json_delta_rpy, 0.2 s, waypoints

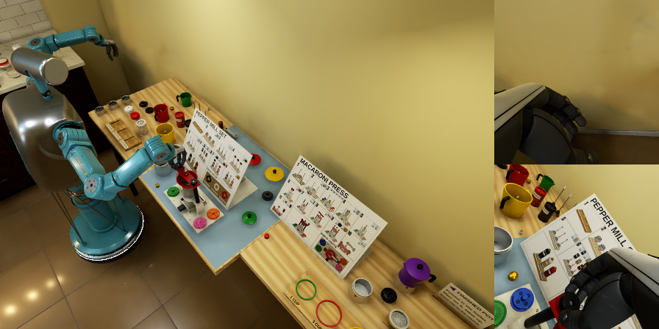R 373 -587 228, -1 -2 -100, 89 45 -1, 19, tips 15 29 124, 24 63 125, 6 63 125. L 539 477 206, 0 0 -100, -75 -66 -1, 33, tips 15 -23 124, 24 -71 125, 6 -71 125. Base. Camera 50 -1442 1199, 42 52 -75, 77 -63 0

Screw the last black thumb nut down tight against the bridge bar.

{"right": {"position": {"x": 0.1, "y": 0.2, "z": 0.6}, "rotation": {"roll": 0.2, "pitch": -0.7, "yaw": -24.0}, "grip": 0.05, "thumb": {"thumb_x": 3.0, "thumb_y": 24.6, "thumb_z": -9.0}, "index": {"index_x": -1.7, "index_y": -9.8, "index_z": -3.0}, "middle": {"middle_x": -0.3, "middle_y": -12.5, "middle_z": -5.8}}, "left": {"position": {"x": -0.2, "y": -0.8, "z": 0.0}, "thumb": {"thumb_x": -0.1, "thumb_y": 0.0, "thumb_z": 0.0}, "index": {"index_x": -0.8, "index_y": 0.2, "index_z": 0.0}}, "base": {"forward": 0.3, "left": -0.3, "turn_left": 0.0}}
